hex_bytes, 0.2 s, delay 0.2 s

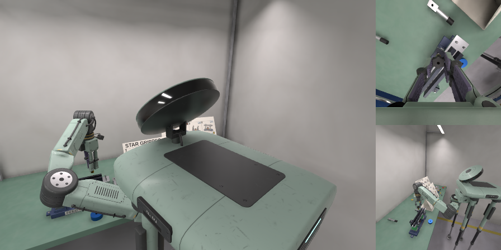R -461 532 870, -1 100 0, 87 1 -50, 26. Base. Camera 1580, 1 33 94, 100 -3 0

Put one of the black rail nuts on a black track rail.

8017FD7FB800800800FF9800800800
